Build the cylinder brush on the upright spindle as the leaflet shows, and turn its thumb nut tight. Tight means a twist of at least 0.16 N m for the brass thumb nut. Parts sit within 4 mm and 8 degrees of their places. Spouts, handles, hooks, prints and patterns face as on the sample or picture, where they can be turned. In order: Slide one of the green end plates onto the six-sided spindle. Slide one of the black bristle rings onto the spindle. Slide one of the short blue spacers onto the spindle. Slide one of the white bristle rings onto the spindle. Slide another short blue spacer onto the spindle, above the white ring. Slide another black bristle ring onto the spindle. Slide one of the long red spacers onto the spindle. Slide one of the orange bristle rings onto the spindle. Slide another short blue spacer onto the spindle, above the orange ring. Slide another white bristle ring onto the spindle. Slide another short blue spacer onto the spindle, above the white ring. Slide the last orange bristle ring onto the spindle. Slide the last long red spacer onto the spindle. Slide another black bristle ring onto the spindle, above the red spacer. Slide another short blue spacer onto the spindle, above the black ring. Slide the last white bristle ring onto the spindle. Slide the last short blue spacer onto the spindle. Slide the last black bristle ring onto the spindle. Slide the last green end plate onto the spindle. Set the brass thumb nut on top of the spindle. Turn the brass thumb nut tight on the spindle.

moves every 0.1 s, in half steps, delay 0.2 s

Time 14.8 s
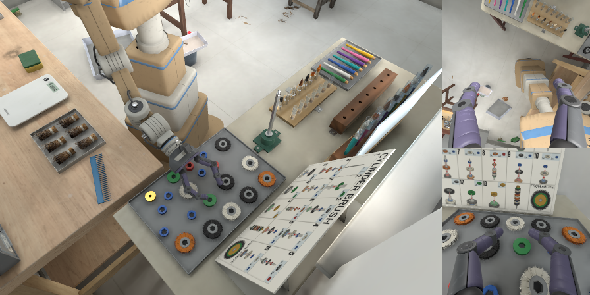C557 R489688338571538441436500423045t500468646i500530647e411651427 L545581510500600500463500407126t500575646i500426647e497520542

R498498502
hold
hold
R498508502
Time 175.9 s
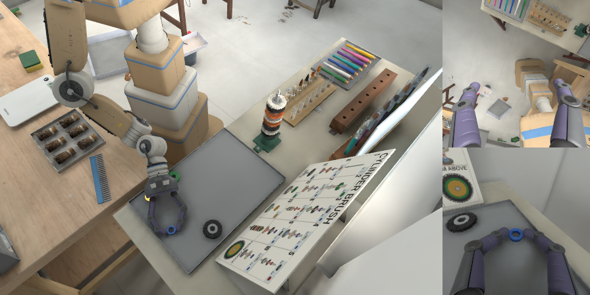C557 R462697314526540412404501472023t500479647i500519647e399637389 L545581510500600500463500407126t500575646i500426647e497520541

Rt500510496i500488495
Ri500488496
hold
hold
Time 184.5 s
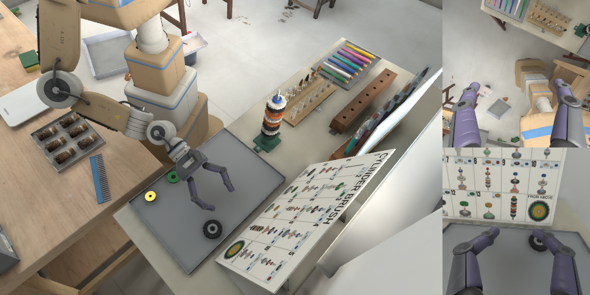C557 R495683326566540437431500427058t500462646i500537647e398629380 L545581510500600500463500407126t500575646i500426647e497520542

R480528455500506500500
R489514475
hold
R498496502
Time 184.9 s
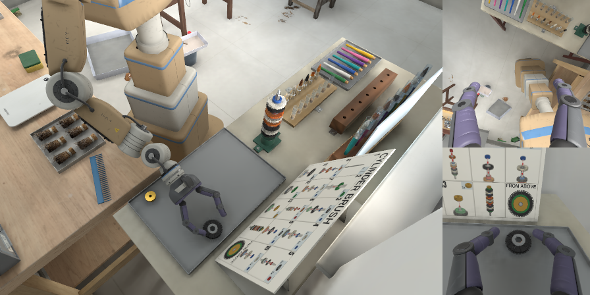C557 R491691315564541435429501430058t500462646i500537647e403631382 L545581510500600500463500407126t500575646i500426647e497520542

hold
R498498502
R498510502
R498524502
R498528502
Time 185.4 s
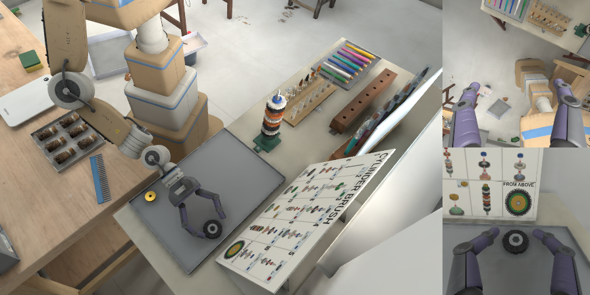C557 R490692315564541435429501430058t500462646i500537647e403632382 L545581510500600500463500407126t500575646i500426647e497520542

R500522502
R500512502
hold
R498498504500500502500
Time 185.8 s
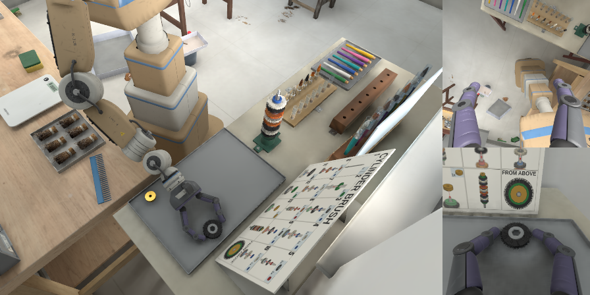C557 R491697315564540435428500430058t500462646i500537647e407634385 L545581510500600500463500407126t500575646i500426647e497520542

Rt500505500i500495500
hold
Rt500505500
Rt500502500i500498500
Rt500505499i500493499
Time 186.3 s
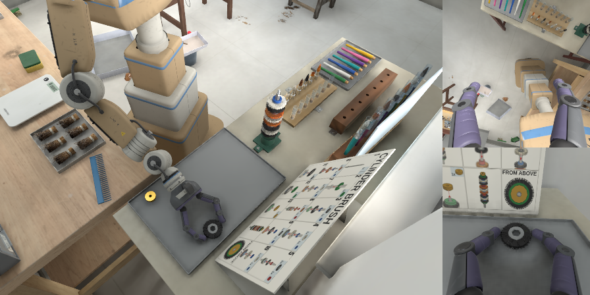C557 R491697315564541435429500430054t500465646i500536647e407634385 L545581510500600500463500407126t500575646i500426647e497520542

Rt500508498i500487498
Rt500509498i500485497
Rt500509498i500484497
hold
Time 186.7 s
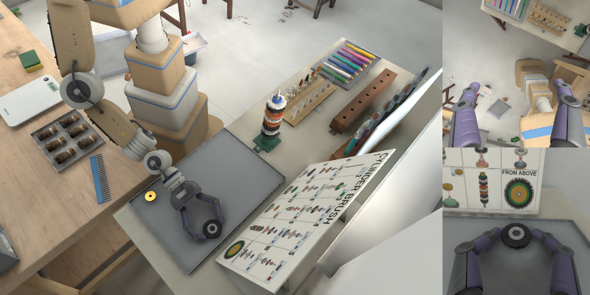C557 R490697315564541435428500430052t500466646i500535647e407634385 L545581510500600500463500407126t500575646i500426647e497520542

Ri500485497
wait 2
R498492504
R498482504
R500462502
R502446508
R513436531500494500500e467472474
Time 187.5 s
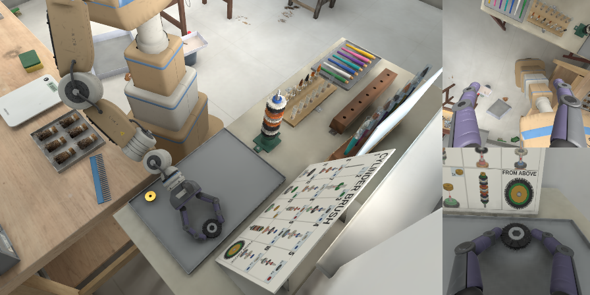C557 R490695315564541435428500430051t500466646i500534647e405633383 L545581510500600500463500407126t500575646i500426647e497520542

R528430553500488500500e469470473
R539428568500484500500e477474477
R541432576500482500500e485480483
R544430578498480498500e493480486
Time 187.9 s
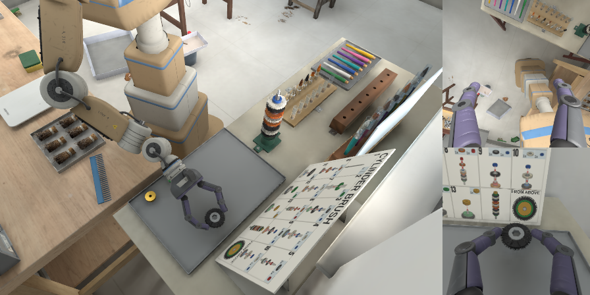C557 R494683322567541438432500427051t500466646i500534646e398627378 L545581510500600500463500407126t500575646i500426647e497520542

R542434578498482498500e499484486
R544432578500482500500
R543432576500482500500
R545430576500480498500
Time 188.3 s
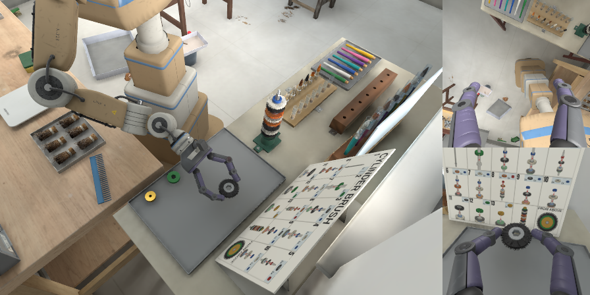C557 R504669338574541447442499419051t500466646i500534646e396623375 L545581510500600500463500407126t500575646i500426647e497520541

R543430576500480498500
R543428576500482500500
R541430576500482500500e531490489
R543428576500482500500
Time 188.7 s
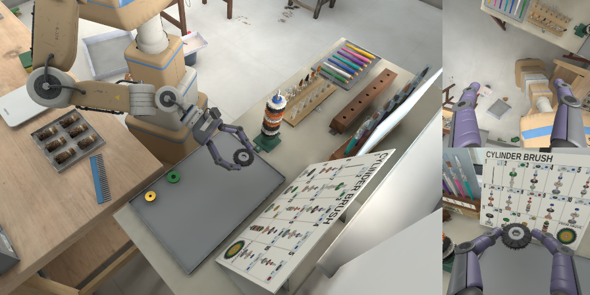C557 R513656354581541457453500412051t500466646i500534646e399622374 L545581510500600500463500407126t500575646i500426647e497520541

R541428574500482500500
R543430574500482500500
R543438576500480500500
R544454580502480500500
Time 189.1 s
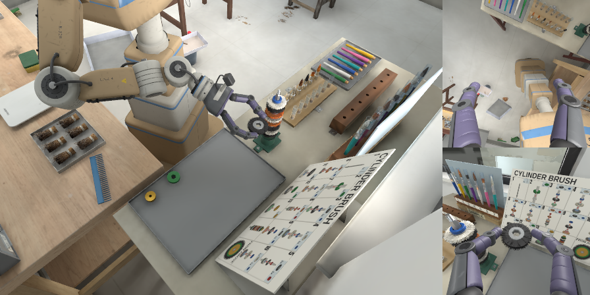C557 R522642369585541467464499407051t500466646i500534646e407621372 L545581510500600500463500407126t500575646i500426647e497520541

R544472580502482500500e559508515
R541490572500484500500e551510518
R531500558500486500500e537512518
R516504535e522510511
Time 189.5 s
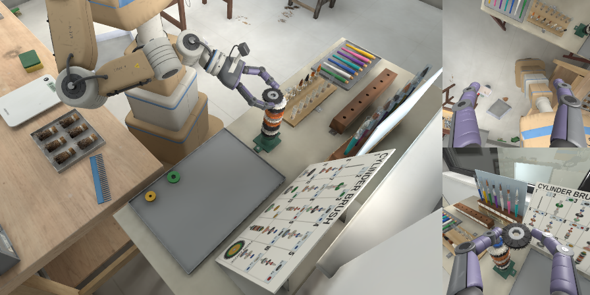C557 R532634385589541478476500403051t500466646i500534646e419622375 L545581510500600501463500407126t500575646i500426647e497520542

hold
hold
hold
R500506502500502500500
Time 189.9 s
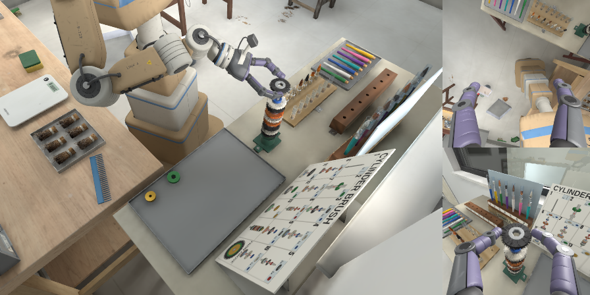C557 R535635391589541482481500402051t500466646i500534646e421624376 L545581510500600500463500407126t500575646i500426647e497520542

R502516504500504500500
R500522504
R498522502
R498522502498502498500
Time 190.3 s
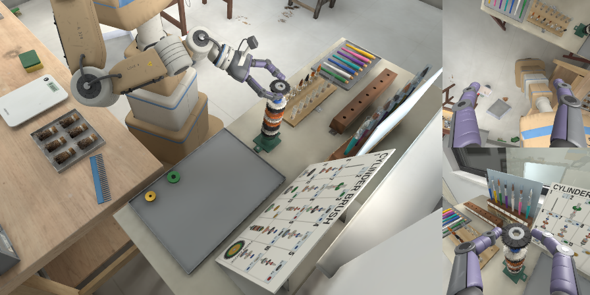C557 R535637391589541481479500402051t500466646i500534646e421625378 L545581510500600500463500407126t500575646i500426647e497520542

R498522502
R498522502
R498520502500500500500t500506499i500489498
R498512504t500502500i500496500
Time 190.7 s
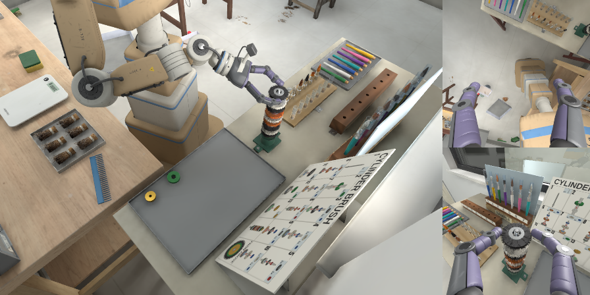C557 R535643390589540480478500402051t500466646i500534646e419627379 L545581510500600500463500407126t500575646i500426647e497520542

Rt500499500i500501500
Rt500497500i500503500
Rt500495500i500505500
Rt500494500i500505500
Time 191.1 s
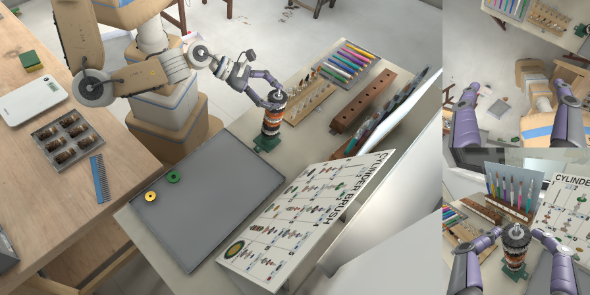C557 R535645391589541480478500402054t500465646i500536647e419628380 L545581510500600500463500407126t500575646i500426647e497520542

Rt500496500i500503500
hold
hold
hold
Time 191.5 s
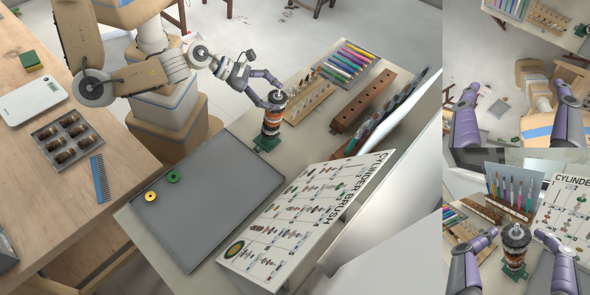C557 R535645391589541480478500402064t500459646i500540647e419628380 L545581510500600500463500407126t500575646i500426647e497520542

R478490507
R453488510t500505500i500495500
R432492503500504500500e449488482
R420502488500508500500t500505500i500495500
R424522464500516498500t500505500i500495500
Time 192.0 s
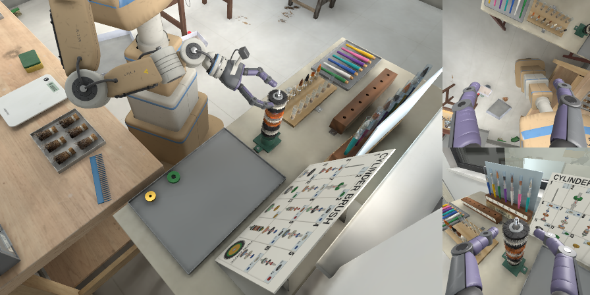C557 R527644391589541479478500403058t500463646i500537647e412627378 L545581510500600500463500407126t500575646i500426647e497520542

R433542443500520498500t500501500i500499500
R437552433498524498500t500504500i500493499
R435554433498524498500t500502500i500497500
R431554441498524498500t500504499i500495499e455502512
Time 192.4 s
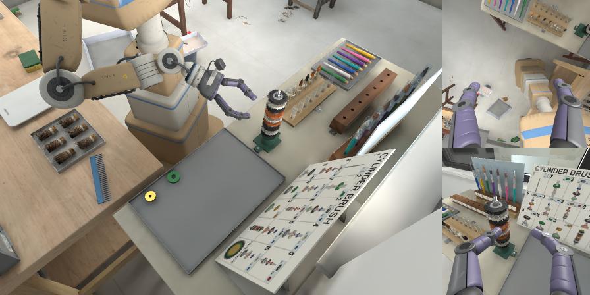C557 R512652381586540469466501406050t500466646i500533647e398626377 L545581510500600500463500407126t500575646i500426647e497520541

R424558446498524500500t500501500i500500501
R422558456498522500500i500501500
R420558462498522498500i500501500
R417558466498522498500
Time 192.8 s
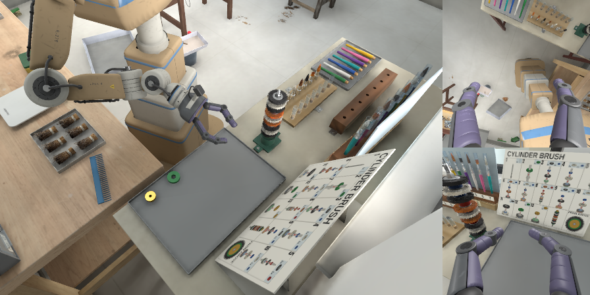C557 R497664369580539455452500413045t500469646i500531647e388626379 L545581510500600500463500407126t500575646i500426647e497520542

R417560470498520500500
R417558474498520500500
R415558476498520500500
R413558476500520500500e477510525
